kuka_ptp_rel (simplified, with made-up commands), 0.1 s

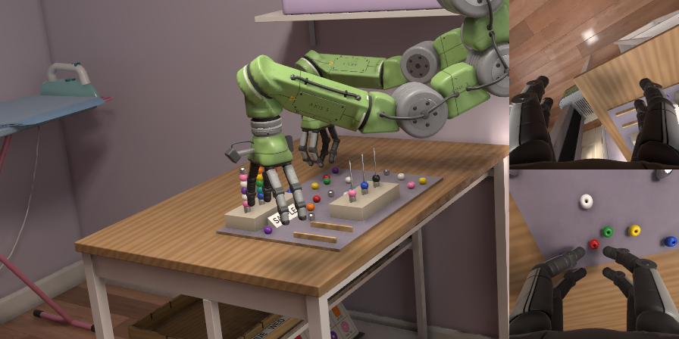R joints -1 33 19 42 141 117 67, 637 -183 65, 0 0 -100, 26 97 0, 25, tips 19 -20 147, 18 21 147, -18 21 147, -18 -20 147. L joints 36 -17 73 58 116 152 -133, 409 435 157, 0 0 -100, 84 -54 0, 126, tips 18 74 147, 18 -74 147, -18 -74 147, -18 74 147. Torso joints 695. Base. Camera -432 1773 676, 53 -80 -27, -85 -52 -11

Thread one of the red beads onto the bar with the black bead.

R: PTP_REL {A1 0.02, A2 0.53, A3 -0.93, A4 -0.40, A5 0.60, A6 -1.18, A7 1.68}
R: GRIP(25.1)
